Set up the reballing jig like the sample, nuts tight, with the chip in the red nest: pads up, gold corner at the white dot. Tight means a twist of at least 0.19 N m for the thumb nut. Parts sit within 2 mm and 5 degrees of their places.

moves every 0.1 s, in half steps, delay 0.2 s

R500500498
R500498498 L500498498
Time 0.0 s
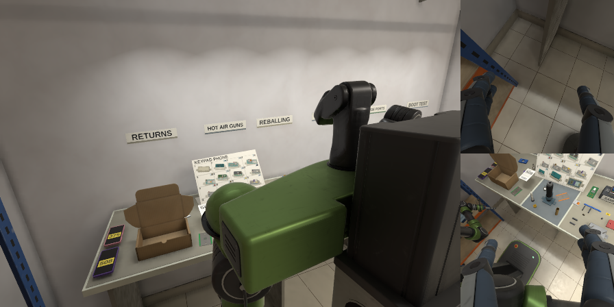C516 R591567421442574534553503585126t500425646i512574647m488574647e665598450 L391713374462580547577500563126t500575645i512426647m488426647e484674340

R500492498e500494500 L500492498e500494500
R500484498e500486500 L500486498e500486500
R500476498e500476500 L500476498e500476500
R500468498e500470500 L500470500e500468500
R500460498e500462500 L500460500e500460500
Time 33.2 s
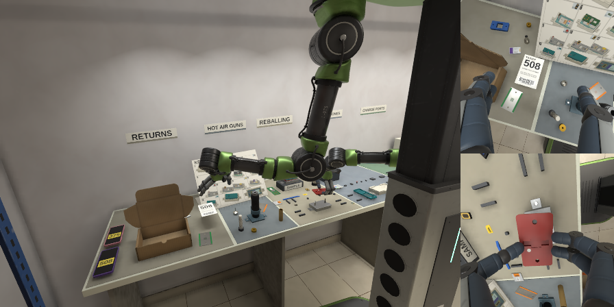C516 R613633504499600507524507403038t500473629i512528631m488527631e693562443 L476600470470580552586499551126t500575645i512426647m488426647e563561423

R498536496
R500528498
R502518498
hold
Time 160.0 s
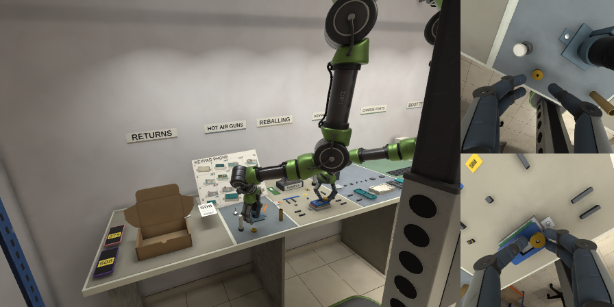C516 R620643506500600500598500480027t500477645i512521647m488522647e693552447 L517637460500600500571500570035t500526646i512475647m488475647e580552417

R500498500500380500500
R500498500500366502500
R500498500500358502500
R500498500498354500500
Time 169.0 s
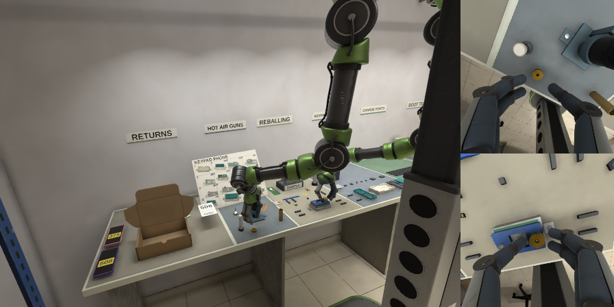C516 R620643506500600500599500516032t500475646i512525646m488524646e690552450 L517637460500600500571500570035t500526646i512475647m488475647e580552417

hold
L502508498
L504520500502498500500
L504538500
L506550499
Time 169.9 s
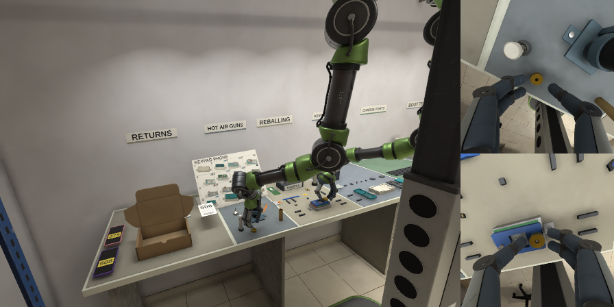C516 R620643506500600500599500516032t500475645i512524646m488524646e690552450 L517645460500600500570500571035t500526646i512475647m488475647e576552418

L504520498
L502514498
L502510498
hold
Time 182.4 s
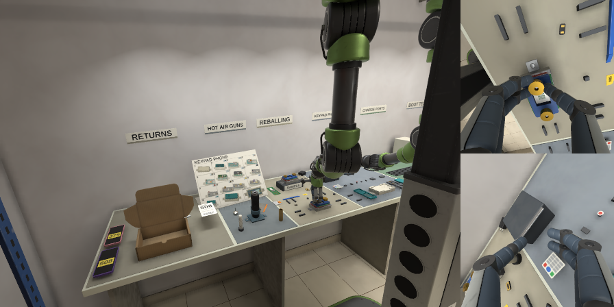C516 R671628564487565575581550470032t500475645i512524646m488524646e689552445 L604642502499600500507500600016t500517645i512485647m488485646e583552407

Lt500494498i500503499m500503499
Lt500501500i500501500m500501500
Lt500502500i500499500m500499500
Lt500503500i500497500m500497500
Lt500503500i500496500m500496500
L500500500t500505500i500492500m500494500
Li500494500m500495500
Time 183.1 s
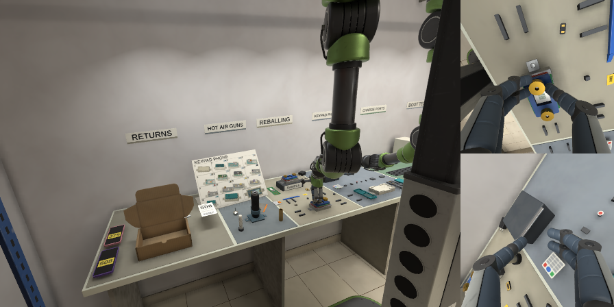C516 R671628564487565575581550470032t500475645i512524646m488524646e689552445 L604643501499600500507500600022t500521645i512482647m488482646e582552407

Lt500502500
Lm500498500
hold
L500500496500488500500
L500500496498468500500
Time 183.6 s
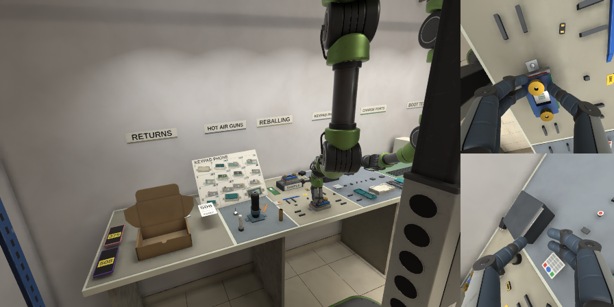C516 R671628564487565575581550470032t500475645i512524646m488524646e689552445 L604643502499600500507500600030t500524645i512477647m488477647e583552408

L500500496500446500500
L500498498500430500500
L500498500502414500500
L500498500502398500500
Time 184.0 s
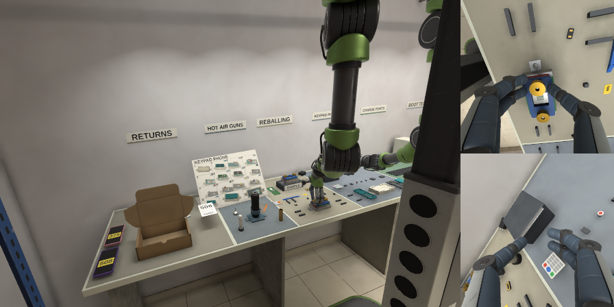C516 R671628564487565575581550470032t500475645i512524646m488524646e689552445 L604643501500600499483501599030t500524645i512477647m488477647e583552409

L500498502502382500500
L502498502502370502500
L502498502502364502500
L502498500500360502500
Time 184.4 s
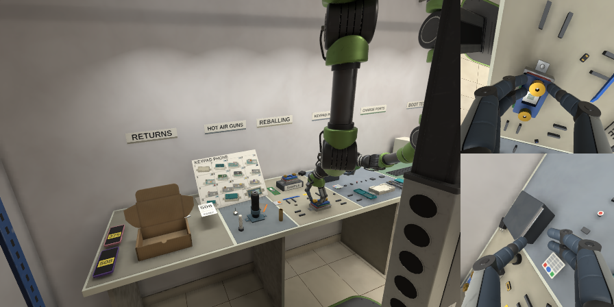C516 R671628564487565575581550470032t500475645i512524646m488524646e689552445 L604643501500600500423500563030t500524645i512477647m488477647e585552416

L500498498500358500500
L500498498500358500500
L500498498498358500500
L500498498498358500500
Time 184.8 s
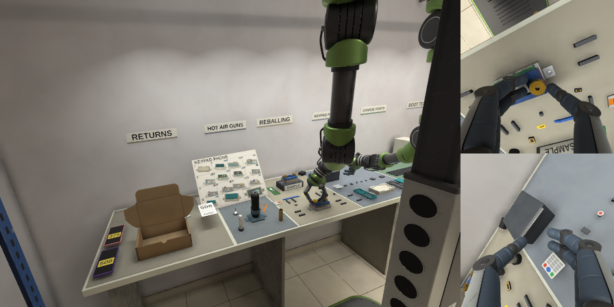C516 R671628564487565575581550470032t500475645i512524646m488524646e689552445 L604643502500600501400500498030t500524645i512477647m488477647e591551429

L500498498498358500500
L498498498498358500500
L498498498498360500500
L498498498500360500500
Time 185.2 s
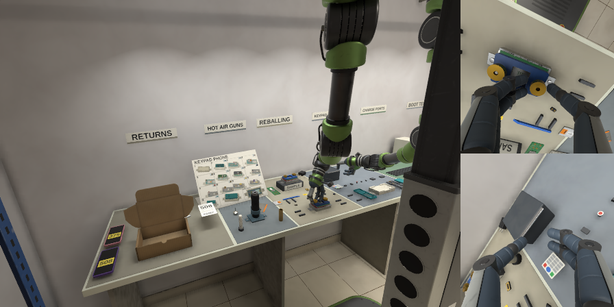C516 R671628564487565575581550470032t500475645i512524646m488524646e689552445 L604643502500600501432501427030t500524645i512477647m488477647e593548440

L498498498500360500500
L498498498500358500500
L498498496500358500500
L500498496500358498500
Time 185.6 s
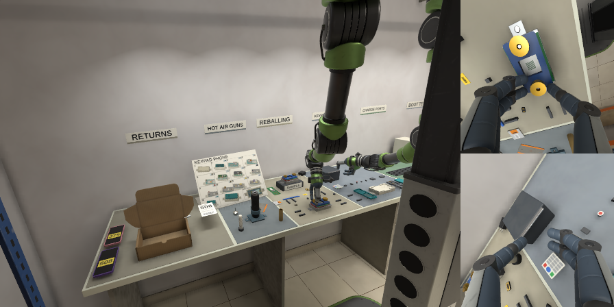C516 R671628564487565575581550470032t500475645i512524646m488524646e689552445 L604643502499600501505501400030t500524645i512477647m488477647e590548443

L500498496500358498500
L500498498500358498500
L500498496500358500500
L500500496500358500500
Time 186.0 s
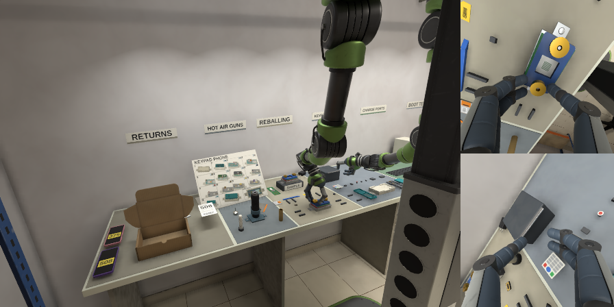C516 R671628564487565575581550470032t500475645i512524646m488524646e689552445 L604643502499600500576501435030t500524645i512477647m488477647e586550435

L500500496502360500500
L502500496502360500500
L502498496502362500500
L500498496502368500500
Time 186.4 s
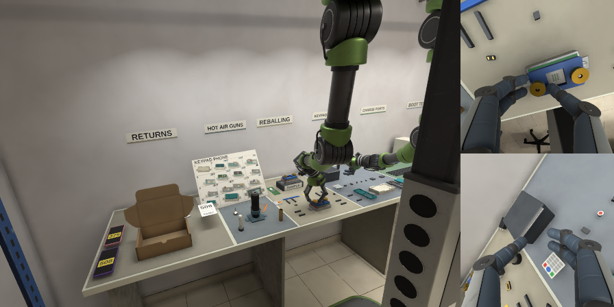C516 R671628564487565575581550470032t500475645i512524646m488524646e689552445 L604643502499600499600501509030t500524645i512477647m488477647e585552421

L500498498504380500500
L500498498504394500500
L502498500504408500500t500495500i500505500m500505500
L502498500502420500500
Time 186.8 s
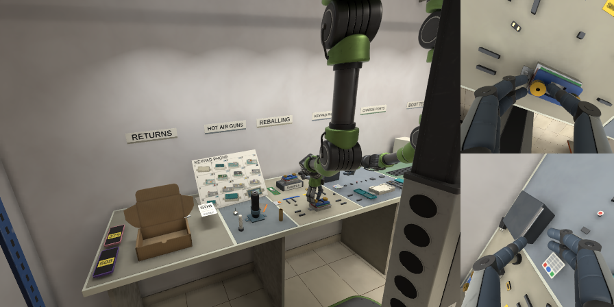C516 R671628564487565575581550470032t500475645i512524646m488524646e689552445 L604643501499600499569501572030t500524645i512477647m488477647e584552410

L502498500502438500500i500505500m500505500
Lt500500501i500506500m500505500
Lt500501500i500505500m500505500
Li500505500m500505500
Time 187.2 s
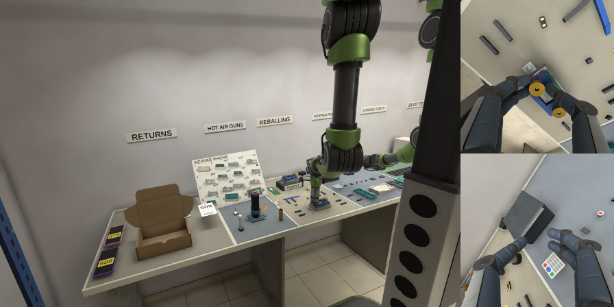C516 R671628564487565575581550470032t500475645i512524646m488524646e689552445 L604643502500600500538501593021t500520646i512482647m488482647e583552408

Li500506500m500500499
Lt500497499i500502499m500502499
L502500500500502500500t500493498i500504498m500504498
L502500500500516500500t500492498i500504498m500506499
L502500498500534500500i500506498m500506498
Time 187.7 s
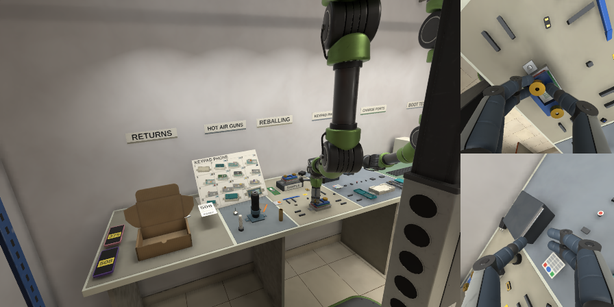C516 R671628564487565575581550470032t500475645i512524646m488524646e689552445 L604643501500600500536500593019t500521645i512486647m488484646e583552408

L500498498500550500500t500494498m500506498
L500498498500562500500i500507497m500506498
L500498498500572500500
L500498498500582498500t500493498i500506498
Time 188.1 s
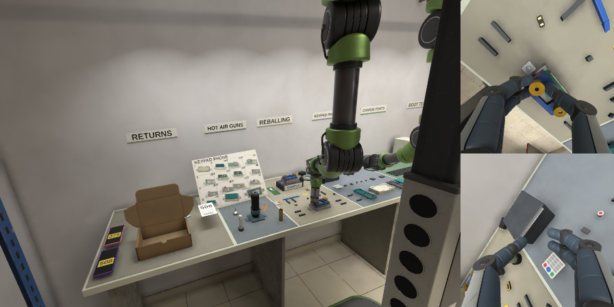C516 R671628564487565575581550470032t500475645i512524646m488524646e689552445 L604643501499600500553501585017t500519645i512486647m488485646e584552409

L500498498500594498500
L502498500500606498500
L502498500500616498500
L500498500500624498500
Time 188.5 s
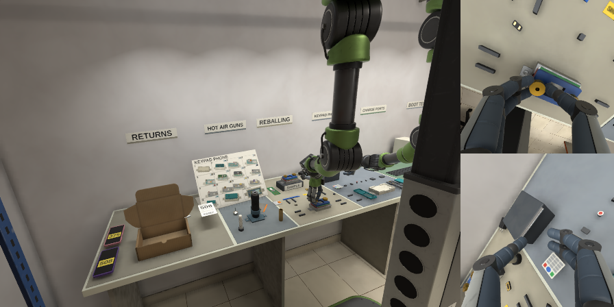C516 R671628564487565575581550470032t500475645i512524646m488524646e689552445 L604643501499600499586501552016t500519645i512486646m488486646e585552415

L500498498500628498500
L500498498500628498500
L500498498500628500500t500491497i500507498m500506498
L500498498498628500500t500490496i500507497m500507497
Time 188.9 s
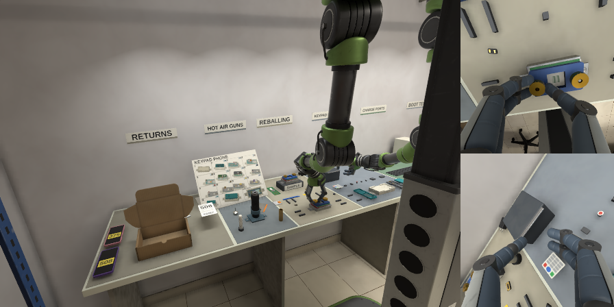C516 R671628564487565575581550470032t500475645i512524646m488524646e689552445 L604643501499600500599501485016t500519645i512486647m488485646e585551427

L500498498498630500500
L500498498498630500500
L500498500498630500500
L500498500498628500500
